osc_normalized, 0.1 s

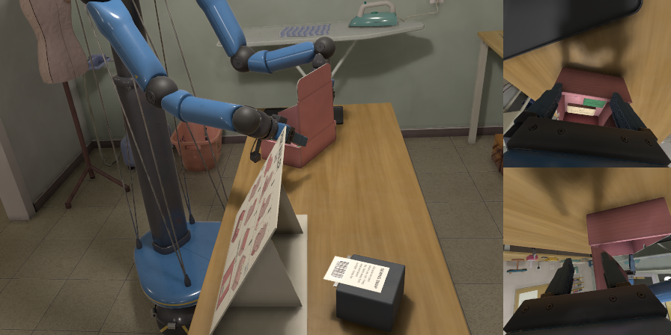R 628 -22 115, 11 81 -57, -99 8 -7, 52. L 527 237 83, 2 -38 -93, 100 4 0, 89. Base. Camera 1410 -1092 749, -59 65 -48, 77 63 -10

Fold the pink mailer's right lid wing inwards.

[0.015, 0.069, -0.002, -0.007, 0.002, 0.011, -0.10, 0.000, 0.000, 0.000, 0.000, 0.000, 0.000, -0.91, 0.000, 0.000, 0.000]
